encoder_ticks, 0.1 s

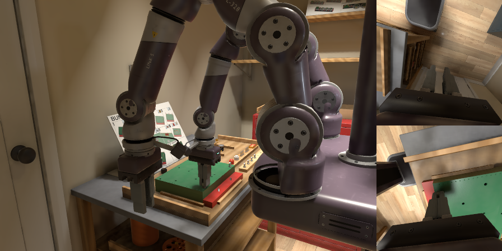R joints -24 26 33 105 -1 16 115, 368 -53 90, 0 0 -100, 100 -1 0, 5. L joints 17 10 26 120 0 25 -11, 339 275 179, -1 0 -100, -11 99 0, 20. Torso joints 764. Base. Camera -47 684 494, 52 -82 -24, -84 -54 -3
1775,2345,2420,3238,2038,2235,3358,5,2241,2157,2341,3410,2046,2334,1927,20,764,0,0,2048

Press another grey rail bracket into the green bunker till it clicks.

1776,2363,2426,3227,2038,2222,3358,0,2241,2160,2341,3408,2046,2335,1927,20,764,0,0,2048
